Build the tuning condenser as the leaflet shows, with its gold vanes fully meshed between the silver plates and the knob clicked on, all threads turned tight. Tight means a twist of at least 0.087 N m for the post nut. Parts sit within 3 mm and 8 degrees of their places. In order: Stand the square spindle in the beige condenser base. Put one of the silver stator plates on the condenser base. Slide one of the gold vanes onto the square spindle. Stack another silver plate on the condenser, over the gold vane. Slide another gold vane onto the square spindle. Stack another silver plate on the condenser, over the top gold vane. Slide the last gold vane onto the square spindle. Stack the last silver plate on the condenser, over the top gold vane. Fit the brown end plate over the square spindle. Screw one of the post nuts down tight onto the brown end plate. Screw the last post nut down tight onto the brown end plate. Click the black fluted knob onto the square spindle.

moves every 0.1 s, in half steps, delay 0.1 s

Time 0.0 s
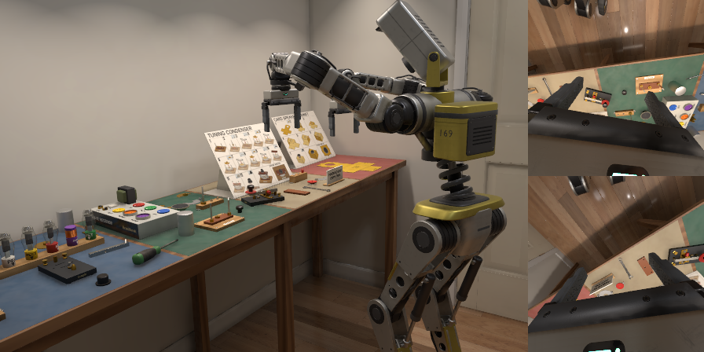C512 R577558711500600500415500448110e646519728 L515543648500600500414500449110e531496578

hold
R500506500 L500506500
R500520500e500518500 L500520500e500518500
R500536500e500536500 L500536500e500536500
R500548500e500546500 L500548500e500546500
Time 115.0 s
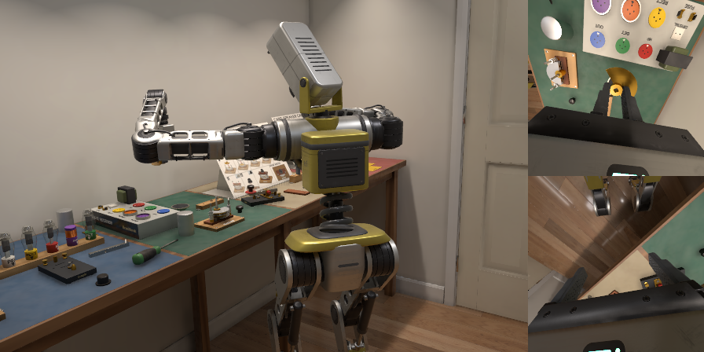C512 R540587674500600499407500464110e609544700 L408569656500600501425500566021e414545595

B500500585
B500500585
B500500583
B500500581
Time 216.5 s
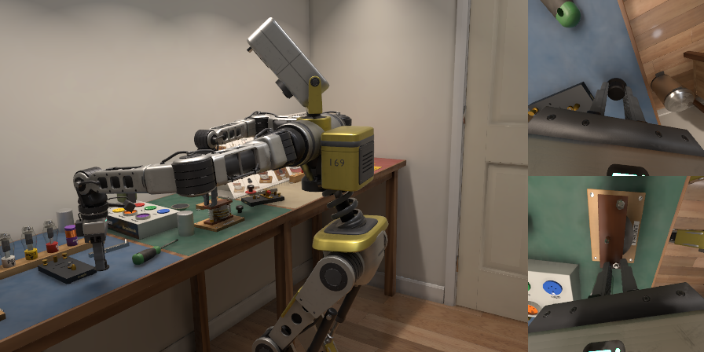C512 R452601631500600501593500463017e495544689 L393610531500600500525500403027e460548503

R500500500499394498500
R498500501499384498500
R500502500500382500500
R500500500500382500500
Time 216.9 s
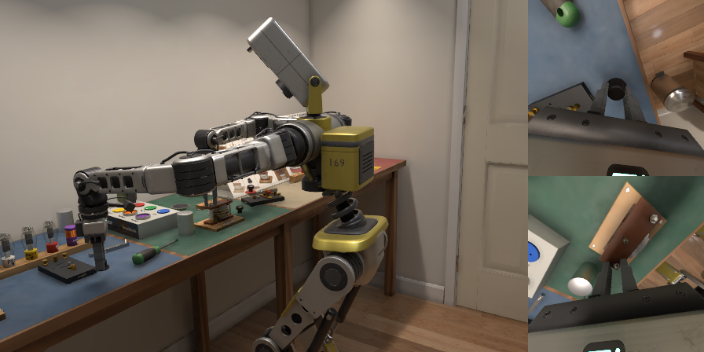C512 R452601631500600500596500529017e495544689 L393610531500600500525500403027e460548503

R500500500502382499500
R500500500502382499500
R500500500499380498500
R500500500499382498500
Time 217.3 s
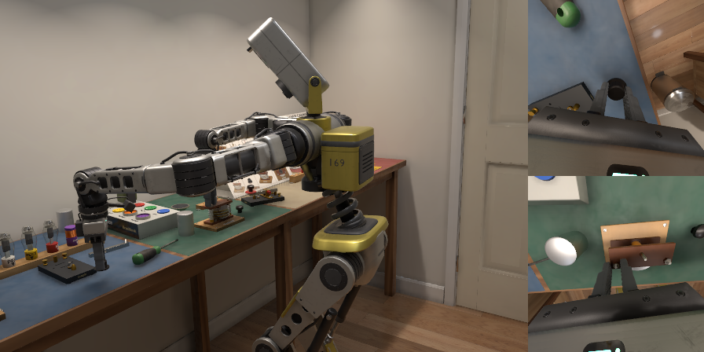C512 R452602631500600501539499592017e495544689 L393610531500600500525500403027e460548503

R500500500500382500500
R500500500500382500500
R500500500499382498500
R500500500499382498500
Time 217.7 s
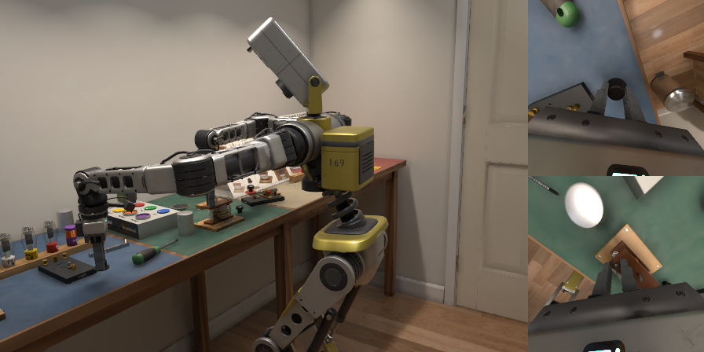C512 R452602631500600501455499589017e495545689 L393610531500600500525500403027e460548503

R500500500500382500500
R500500500500382500500
R500500500500382500500
R500498500499382498500
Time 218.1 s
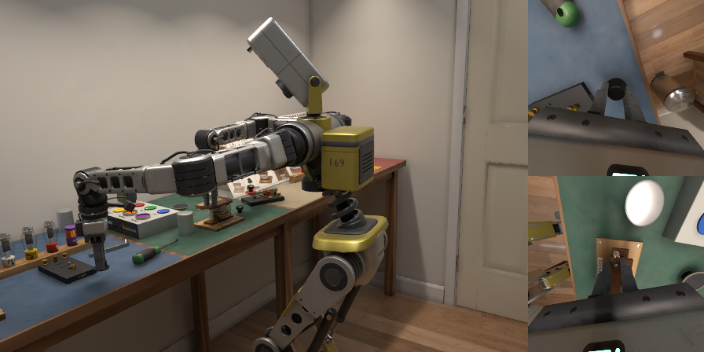C512 R452602631500600500403500523017e495545689 L393610531500600500525500403027e460548503

R500498500499382498500
R500500500500382500500
R500500500500382500500
R500500500502382499500
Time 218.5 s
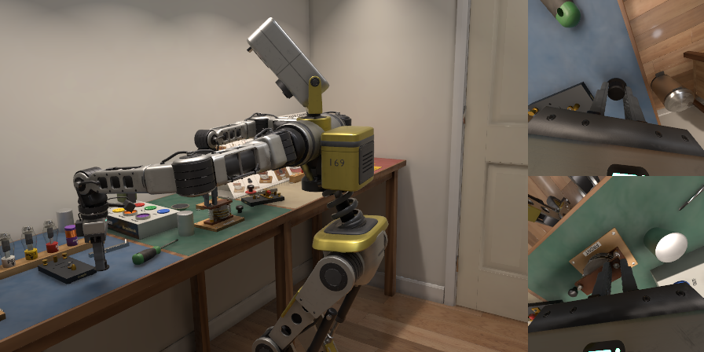C512 R452601631500600500420500440017e495545689 L393610531500600500525500403027e460548503

R500500500502382499500
R500500500500382500500
R500500500499408498500
R500500500499454498500
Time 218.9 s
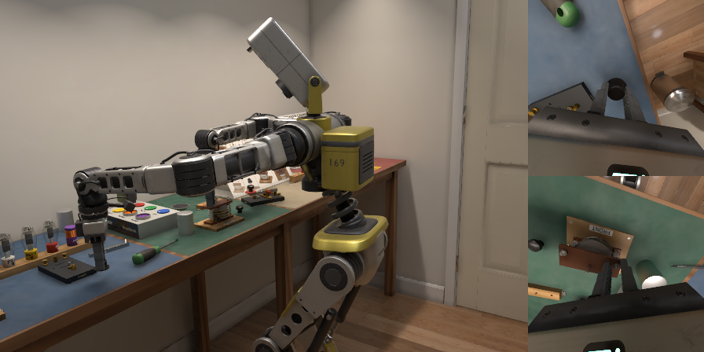C512 R452601631500600500495500400017e495545689 L393610531500600500525500403027e460548503

hold
hold
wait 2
R500502500
hold
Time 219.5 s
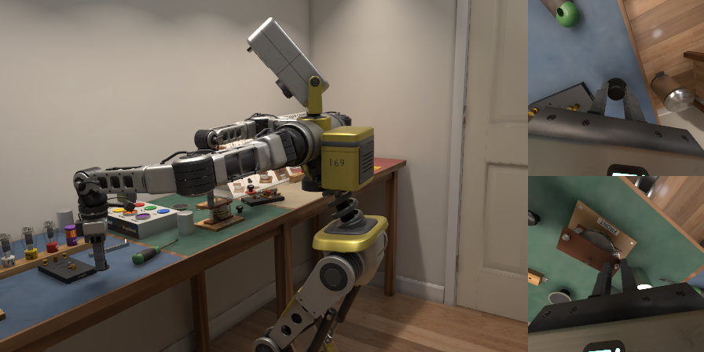C512 R452601631500600500515500401017e495545689 L393610531500600500525500403027e460548503

R500502500
hold
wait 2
R500500500500500500483
hold
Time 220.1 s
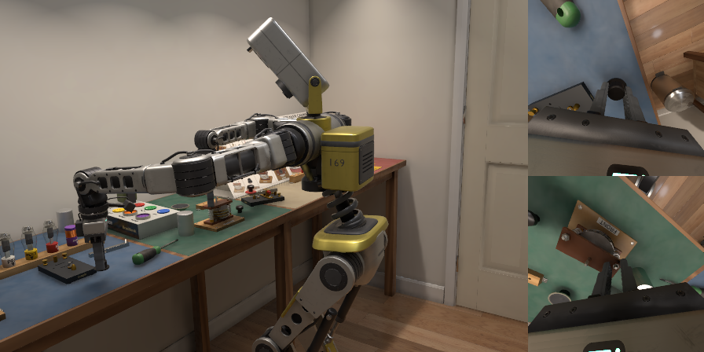C512 R452602631500600500515500401017e495546689 L393610531500600500525500403027e460548503

hold
hold
R500500500501526502500
R499500498501572502500
R499500498500604500500
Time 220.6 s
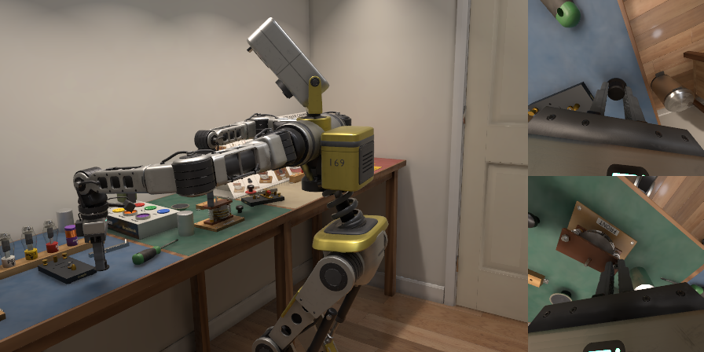C512 R452602631500600500507500400009e495545689 L393610531500600500525500403027e460548503

R500500500500616500500
R500500500501618502500
R500500500501618502500
R500500500501618502500
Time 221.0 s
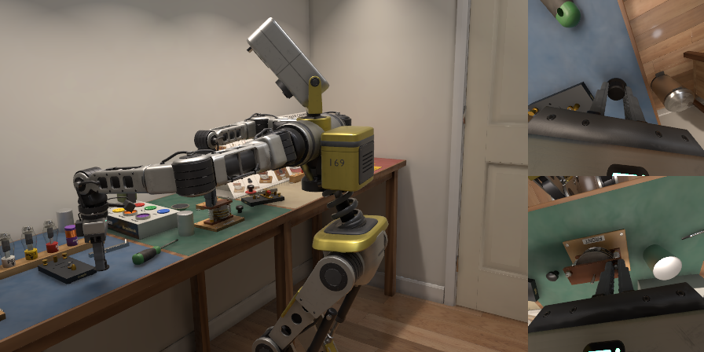C512 R452602631500600500433500426009e495545689 L393610531500600500525500403027e460548503

R500500500500618500500
R500500500498618501500
R500500500499618503500
R500500500501618502500
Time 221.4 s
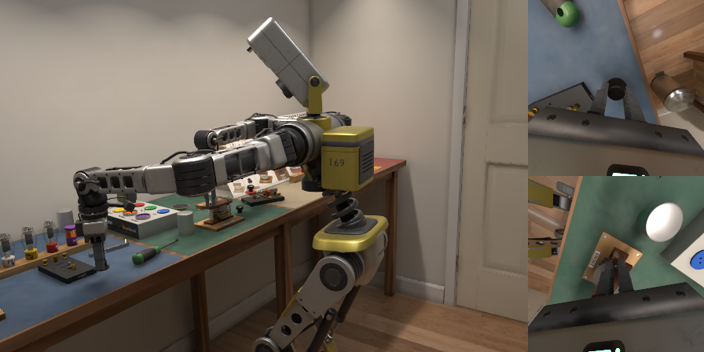C512 R452602631500600500400500504009e495545689 L393610531500600500525500403027e460548503

R500500500500618500500
R500500500500618500500
R500500500501618502500
R500500500501618502500
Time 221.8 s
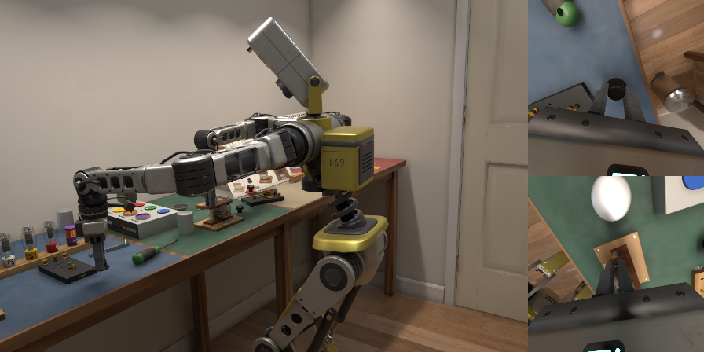C512 R452602631500600500439500579009e495545689 L393610531500600500525500403027e460548503

R500500500501618502500
R502500499501618502500
R502500499501618502500
R502500499500618500500
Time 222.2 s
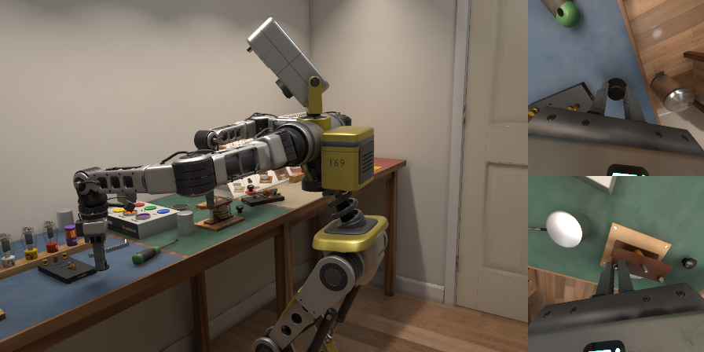C512 R452602631500600500521500598009e495545689 L393610531500600500525500403027e460548503

R502500499500618500500
R502500499500618500500
R501500497498618501500
R501500497498618501500
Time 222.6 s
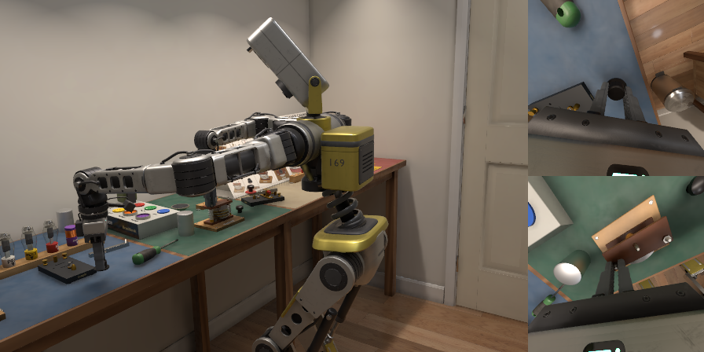C512 R452602631500600501588500547009e495544689 L393610531500600500525500403027e460548503

R499500498501618502500
R499500498500592500500
R499500498498546501500
hold
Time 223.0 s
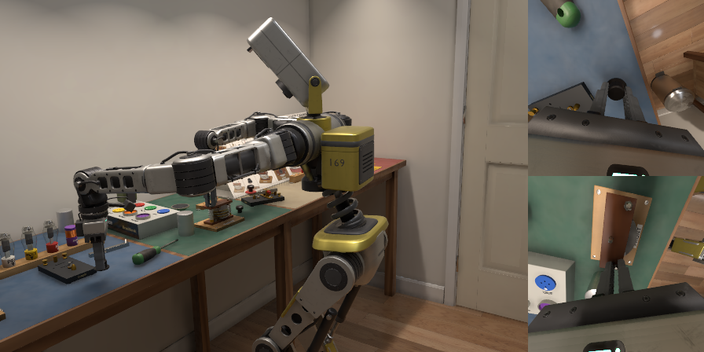C512 R452602631500600501595500469009e495544689 L393610531500600500525500403027e460548503

hold
R499500498500498500510
R499500498500498500508
hold
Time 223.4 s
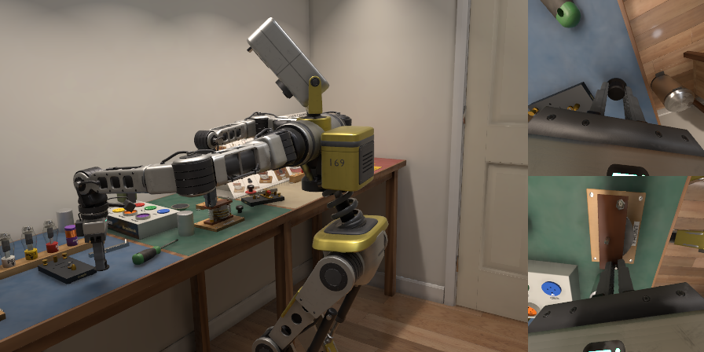C512 R452602631500600501593500464011e495544689 L393610531500600500525500403027e460548503

hold
R501500502500492500500
R500500500500454500500
R500500500500412500500
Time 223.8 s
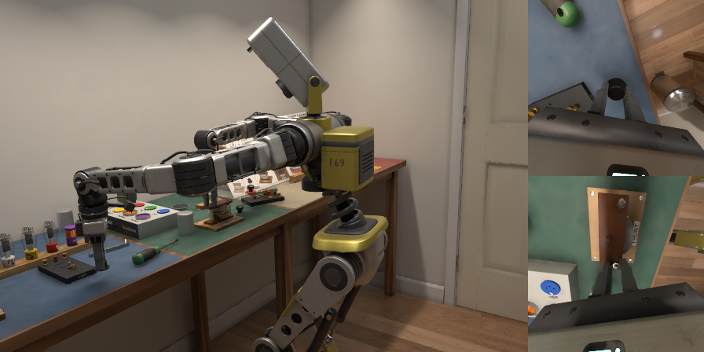C512 R452602631500600500594500466017e495544689 L393610531500600500525500403027e460548503

R500500500500392500500
R500500500500388500500
R500500500499386498500
R500500500501386497500
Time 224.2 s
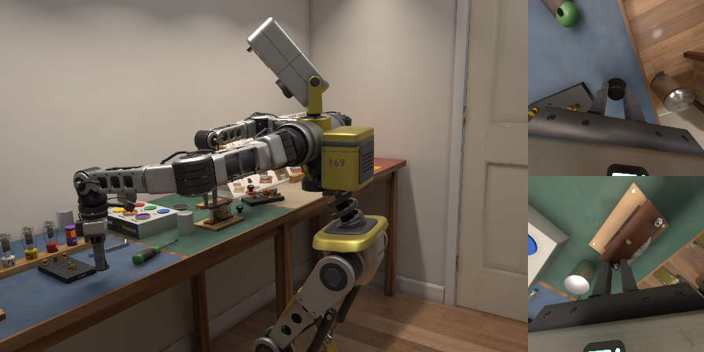C512 R452602631500600500593500537017e495544689 L393610531500600500525500403027e460548503

R500500500500386500500
R500500500500386500500
R500500500500388500500
R500500500500388500500
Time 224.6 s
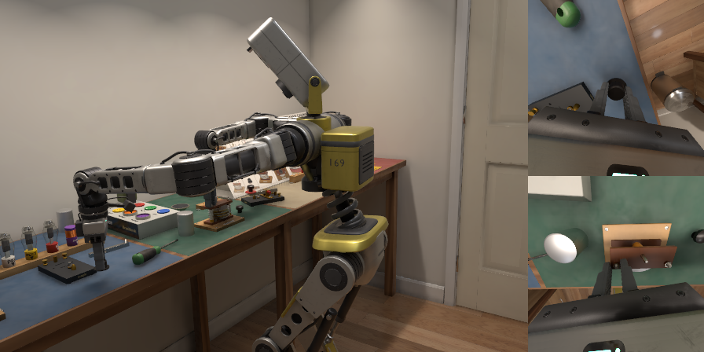C512 R452602631500600500534500594017e495545689 L393610531500600500525500403027e460548503

R500500500500386500500
R498500501499386498500
R500500500499386498500
R500500500500386500500
